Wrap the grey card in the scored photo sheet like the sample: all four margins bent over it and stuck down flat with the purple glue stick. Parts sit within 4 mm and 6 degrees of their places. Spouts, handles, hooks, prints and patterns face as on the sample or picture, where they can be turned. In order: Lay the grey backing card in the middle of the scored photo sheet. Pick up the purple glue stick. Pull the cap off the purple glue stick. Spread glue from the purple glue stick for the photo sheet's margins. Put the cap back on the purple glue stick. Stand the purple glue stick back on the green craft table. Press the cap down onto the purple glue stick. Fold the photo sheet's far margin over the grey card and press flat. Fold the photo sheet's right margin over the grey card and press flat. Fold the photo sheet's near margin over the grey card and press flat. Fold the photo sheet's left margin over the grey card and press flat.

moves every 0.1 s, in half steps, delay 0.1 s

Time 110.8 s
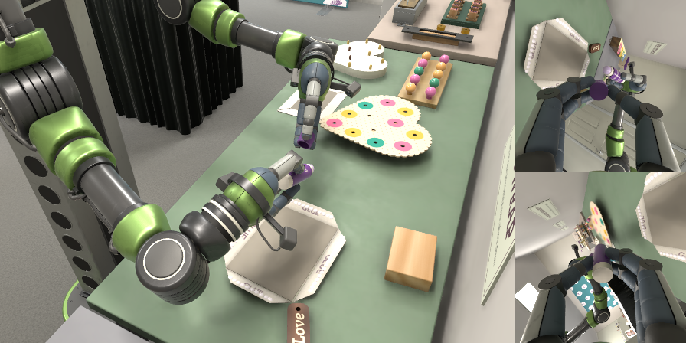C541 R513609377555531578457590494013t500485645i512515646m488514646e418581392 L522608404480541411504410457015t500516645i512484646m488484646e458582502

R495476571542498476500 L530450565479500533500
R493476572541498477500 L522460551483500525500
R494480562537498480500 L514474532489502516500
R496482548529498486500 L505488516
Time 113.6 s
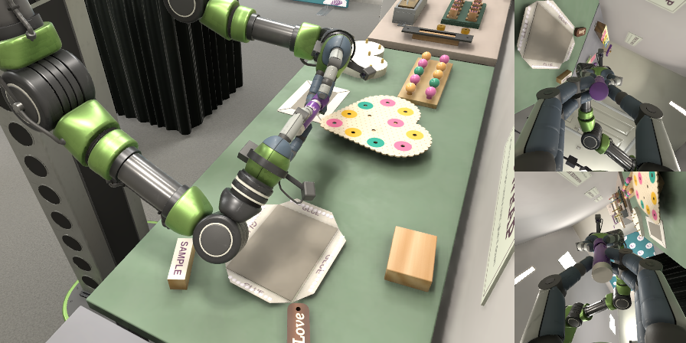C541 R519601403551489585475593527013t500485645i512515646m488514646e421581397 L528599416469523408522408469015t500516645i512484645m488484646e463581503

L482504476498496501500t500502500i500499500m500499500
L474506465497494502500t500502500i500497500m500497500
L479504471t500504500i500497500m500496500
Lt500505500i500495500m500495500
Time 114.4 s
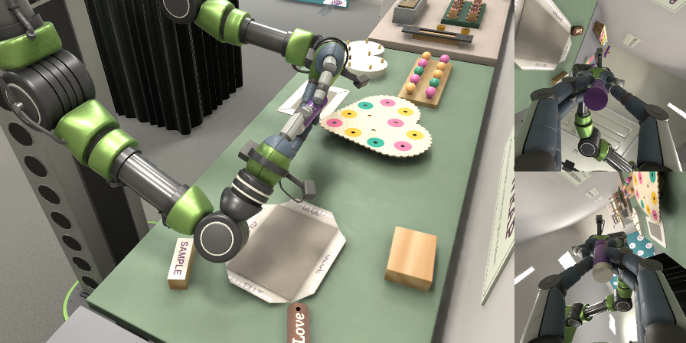C541 R519601403551489585475593527013t500485645i512515646m488514646e421581397 L524600410471522407524408471031t500524645i512477646m488476646e460581502

Lt500492501i500507501m500508501
Lt500489500i500511500m500511500
Lt500489500i500512500m500512500
Ri500479491 Lt500499499i500502499m500502499
Lt500497498i500501499m500504498
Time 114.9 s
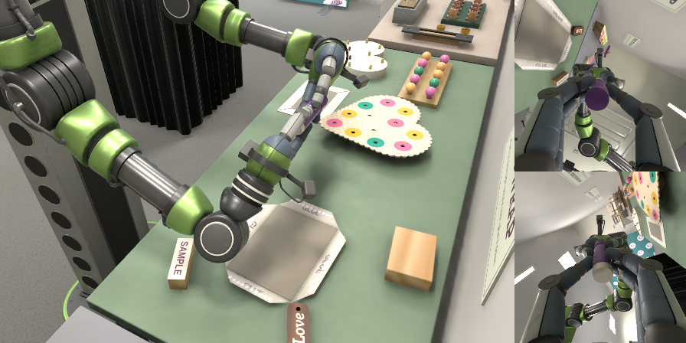C541 R519601403551489585475593527013t500485645i512515646m488514646e421581397 L524600411471522407524408471017t500518646i512484647m488482647e460581502

Lt500493496i500504497m500506497
hold
Lt500491497i500506498m500509497
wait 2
Rt500511496i500489496m500492497 Li500506498m500510497
R495500496t500499500i500499500m500499500 L502498506499500498500
R483502477497500500500t500499500i500501500m500501500 L505498521502502496500t500491497i500507498
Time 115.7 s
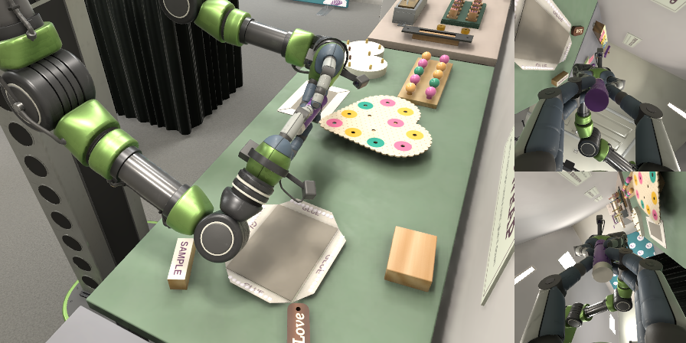C541 R519601403551489585475593527013t500484645i512515646m488515646e421581397 L524600410471522407524408471015t500516645i512485646m488482647e460581502

R475508456494500499500t500498500i500503500m500503500 L510500537504504492500
R476516443482498496500t500498500i500503500m500504500 L500506544510510483500t500489496i500508498m500511496
R486524443471494491500t500492500i500508500m500508500 L487514540515516474500
R498530454459492488500t500484500i500516500m500516500 L473520530519522466500t500491497i500506498m500510497
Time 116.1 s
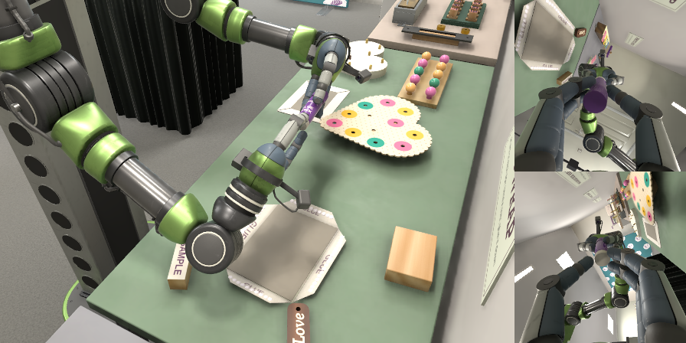C541 R516603397551492586475594524019t500481645i512518646m488518646e421581395 L525600415470525408519407468014t500516645i512486646m488482647e461581503

R507532462456490488500t500482500i500518500m500518500 L466524525521524462500
R509530468453492487500m500514500 L464524522521524462500
R511528472452492488500t500493500 L463522520521524462500
R510528473452492488500t500497500 L464522519523522463500
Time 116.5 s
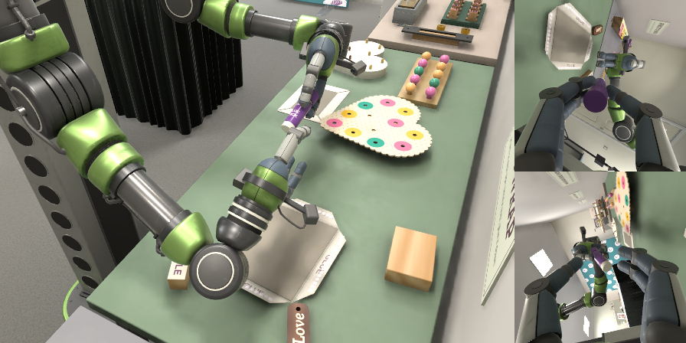C541 R517609389546512588483598496056t500463645i512536647m488536647e429577386 L520605420466545417492411455014t500516645i512486646m488482647e460582504

R511528474452492488500 L463522517523522463500
R509528476452490488500 L463522517523522463500
R511526474452490488500 L463522517521524462500
R511526474453492487500 L464520519521524462500
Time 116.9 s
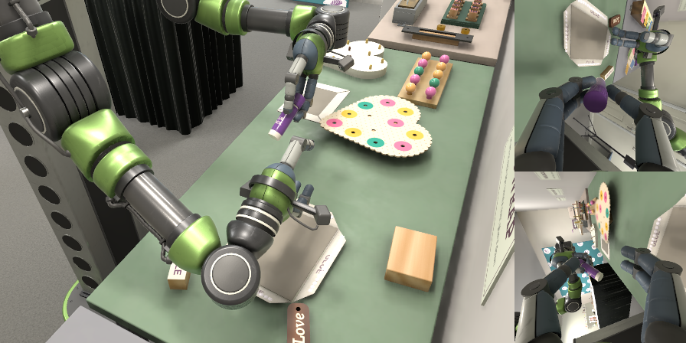C541 R519615385544534584490594467059t500461645i512538647m488537647e434575382 L514610423467563429467422446014t500516645i512486646m488482647e457582504

R509526476453492487500 L464520519523524463500
R509526478453492487500 L463520517523524463500
R511526477452492488500 L463522517523524463500
R511528477452492488500 L463522517521524462500
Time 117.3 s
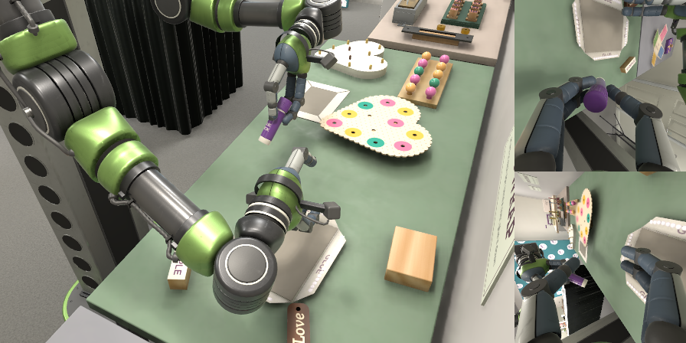C541 R521620381543550575498584446059t500461645i512538647m488538647e435574381 L509614426473576441446437444014t500516645i512486646m488482647e454582505

R511528477452492488500 L463522517521522462500
R511528477453492487500 L463522517521522462500
R509528478454492489500 L461522519523522463500
R509528478453492487500 L460524520523524463500
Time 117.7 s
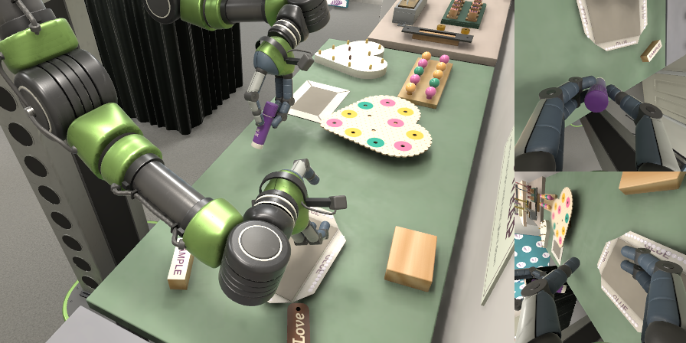C541 R523626376544568559508563422059t500461645i512538647m488538647e435574382 L502619429486589456425462446014t500516645i512486646m488482647e448583507

R509528476452492488500 L460524520521522465500
R509530476452492488500 L460528520520524463500
R509530476452492488500 L460534520521522465500
R511532477454492489500 L463548517519520469500
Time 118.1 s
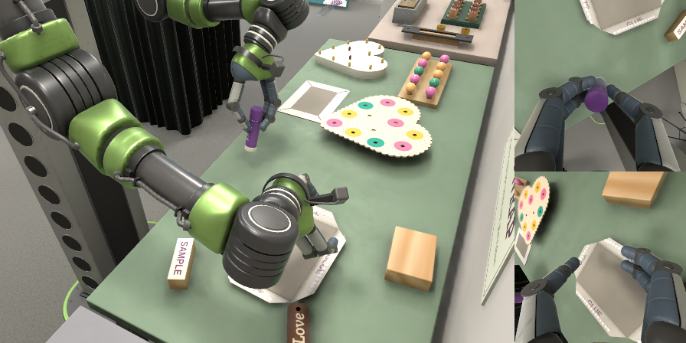C541 R525631371547578540515538409059t500461645i512538647m488538647e434575384 L496623433502595469412486454014t500516645i512486646m488482647e442583512

R511532477456492488500 L471560514514514475500
R509528478460492490500 L482560509509510486500
R507524482467494492500 L492552506
L497532502
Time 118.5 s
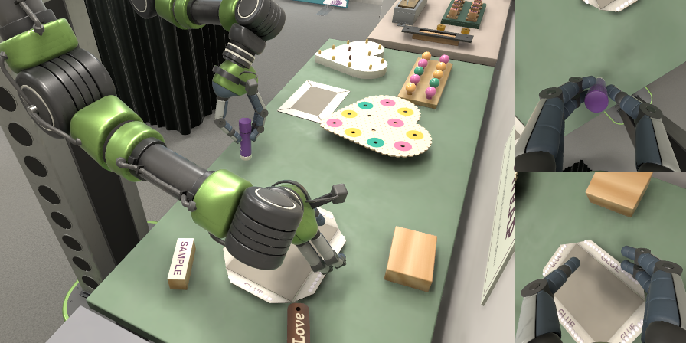C541 R527637366551583522521513403059t500461645i512538647m488538647e433576386 L492633435512596476408502461014t500516645i512486646m488482647e439583515

L497516502500500500500
R499500498497500500500
hold
Li500507497m500511496
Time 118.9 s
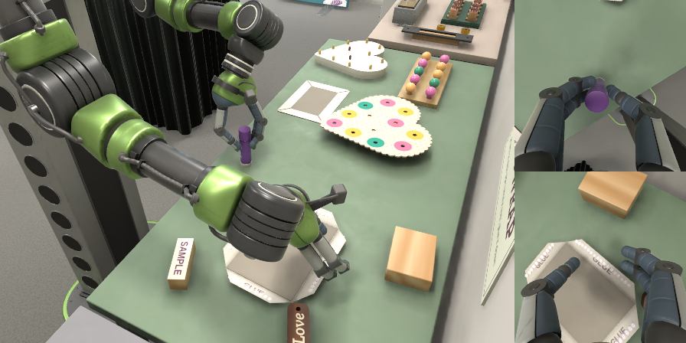C541 R528638365552584518523507403059t500461645i512538647m488538647e433576387 L492636435513596477408503461014t500516645i512486646m488482647e439583515

Lt500490496i500508497m500512495
hold
Li500507497
hold
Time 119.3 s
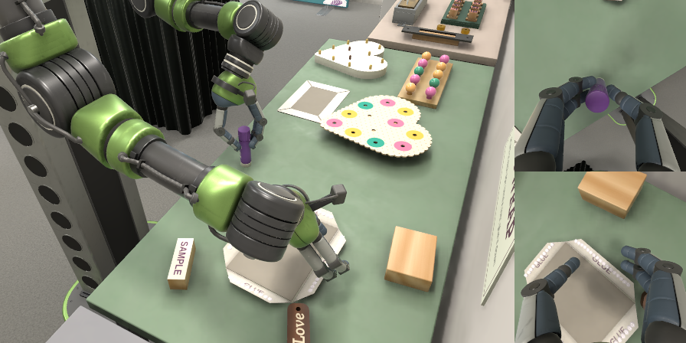C541 R528638365552584518523507403059t500461645i512538647m488538647e433576387 L492636435512596477408503461014t500516645i512486646m488483646e439583515

hold
Lt500495498i500504499m500506498
Lt500499500i500500501m500500501
Lt500501500i500498500m500498500
Lt500503500i500497500m500497500
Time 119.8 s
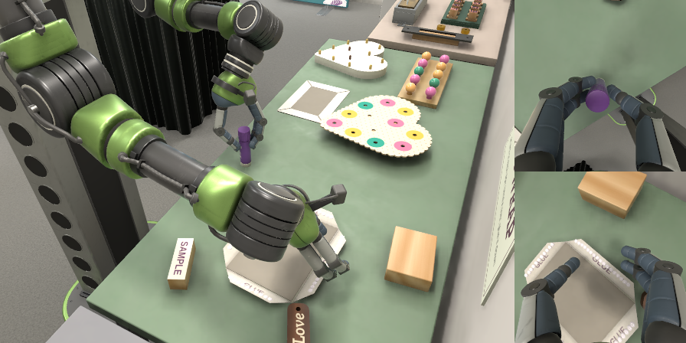C541 R528638365552584518523507403059t500461645i512538647m488538647e433576387 L492636435512596477408502461017t500517645i512485647m488481647e439583515

Lt500504500i500496500m500497500
Lt500509500i500490500m500492500
Lt500509500i500490500
Lt500507500i500492500m500494500
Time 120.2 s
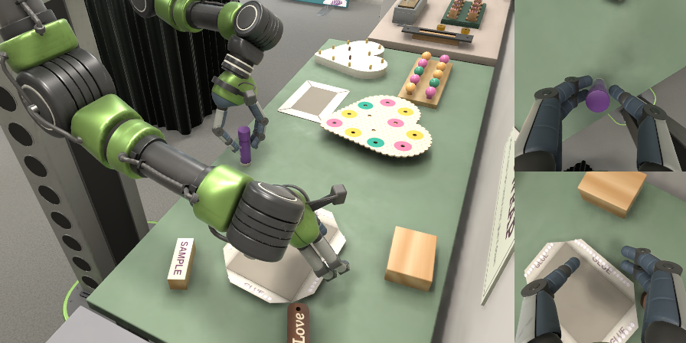C541 R528638365552584518523507403059t500461645i512538647m488538647e433576387 L492636435512596477408502461032t500525645i512477646m488475647e439583515

hold
Lt500502501i500498500
hold
Li500499500
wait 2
L498452501t500508500i500492500m500492500
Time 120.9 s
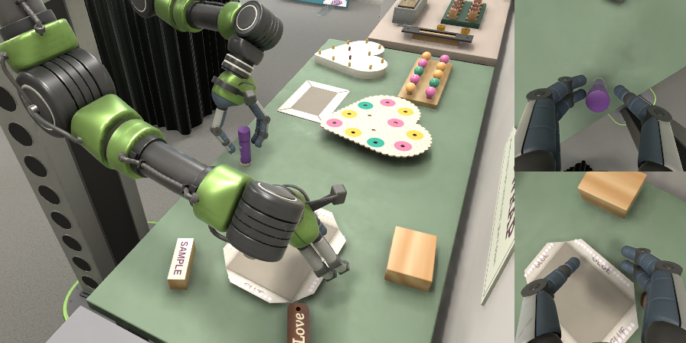C541 R528638365552584518523507403059t500461645i512538647m488538647e433576387 L492636435512596477408502461039t500529646i512472646m488472647e439583515

L501410502t500510500i500490500m500490500
L510400507
L522426513
L542460524
